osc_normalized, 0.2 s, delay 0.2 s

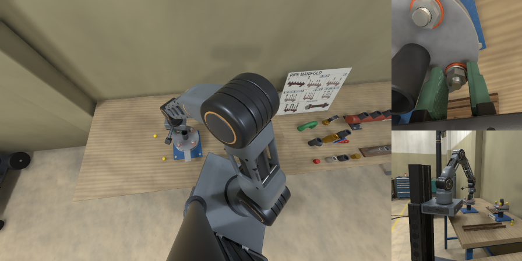R 231 384 970, -1 0 -100, -32 95 0, 25. Base. Head 22 65. Camera -4 190 1589, 39 16 -91, 37 -93 0

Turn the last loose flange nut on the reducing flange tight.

[0.000, 0.000, 0.000, 0.000, 0.000, -0.004, 0.99, 0.000, 0.000, 0.000, 0.000, 0.000]
